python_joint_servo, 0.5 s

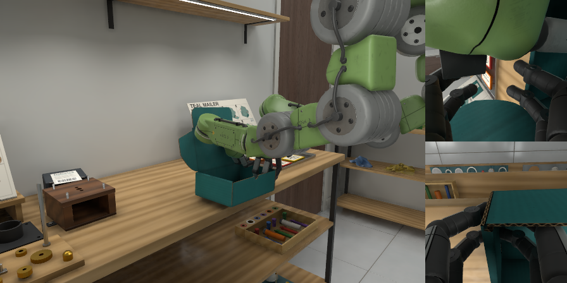R joints -15 -28 70 63 42 -124 -32, 453 -103 27, 9 0 -100, 0 100 0, 3, tips 18 -11 143, 18 7 142, -18 8 143, -18 -10 143. L joints -13 -5 63 33 89 -94 -55, 526 -124 110, 1 -88 -47, 0 47 -88, 46, tips 19 28 146, 18 -33 147, -18 -33 146, -18 22 145. Torso joints 717. Base. Camera -120 741 377, 69 -70 -20, -72 -70 -1
right.servo_j([-0.262, -0.494, 1.224, 1.102, 0.735, -2.171, -0.556])
right.gripper.move(0.003)
right.move_thumb(0.018, -0.011, 0.143)
right.move_index(0.018, 0.007, 0.142)
right.move_middle(-0.018, 0.008, 0.143)
right.move_ring(-0.018, -0.010, 0.143)
left.servo_j([-0.223, -0.081, 1.099, 0.575, 1.557, -1.641, -0.953])
left.gripper.move(0.046)
left.move_thumb(0.019, 0.028, 0.146)
left.move_index(0.018, -0.033, 0.147)
left.move_middle(-0.018, -0.033, 0.146)
left.move_ring(-0.018, 0.022, 0.145)
torso.move(0.717)
base.move(0.000, 0.000, 0.000)

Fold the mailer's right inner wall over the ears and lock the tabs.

right.servo_j([-0.262, -0.492, 1.222, 1.099, 0.736, -2.172, -0.556])
right.gripper.move(0.000)
right.move_thumb(0.018, -0.007, 0.141)
right.move_index(0.018, -0.004, 0.137)
right.move_middle(-0.018, -0.002, 0.139)
right.move_ring(-0.018, 0.000, 0.139)
left.servo_j([-0.223, -0.063, 1.072, 0.558, 1.565, -1.638, -0.973])
left.gripper.move(0.056)
left.move_thumb(0.019, 0.038, 0.147)
left.move_ring(-0.018, 0.051, 0.147)
torso.move(0.716)
